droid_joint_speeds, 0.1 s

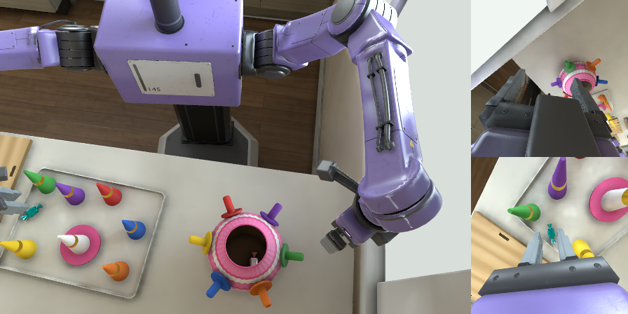R joints 138 71 48 101 79 118 -147, 443 -358 90, -17 19 -97, 74 68 1, 31. L joints 161 29 16 70 8 -120 84, 508 378 293, 0 0 -100, 64 -77 0, 94. Torso joints 667. Base. Camera 642 190 927, -38 -3 -93, -5 100 -1

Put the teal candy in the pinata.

[-0.33, -0.08, -0.10, -0.05, 0.08, -0.33, -0.26, 0.67, 0.00, 0.00, 0.00, 0.00, 0.00, 0.00, 0.00, 0.00, -0.001, 0.000, 0.000, 0.00]
